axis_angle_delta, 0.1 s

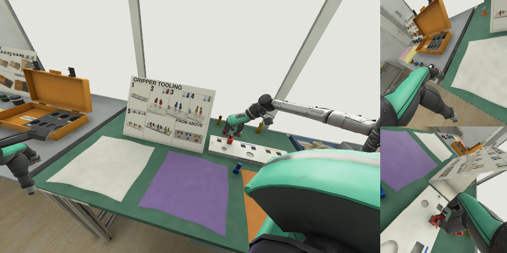R 365 -566 883, 2 -6 -100, 74 68 -3, 1, tips 15 34 124, 16 56 126, 6 45 63, -10 43 56, -22 42 51. L 568 119 914, 0 0 -100, -100 0 0, 96, tips 15 12 123, 21 -106 124, 4 -106 125, -13 -107 122, -28 -104 102. Base. Head -40 29. Camera 142 -59 1276, 58 -57 -58, -64 -76 11

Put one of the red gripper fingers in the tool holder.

right position: -0.1 0.1 0.0; rotation: 0.01 0.01 -1.00 0.7; gripper: 0.0; thumb: 0.3 2.0 -0.7; index: 0.4 -2.1 -0.9; middle: 0.0 0.0 0.0; ring: 0.0 -0.1 0.0; little: 0.1 0.0 0.0
left position: 0.0 0.0 0.0
base: 0.0 0.0 0.0
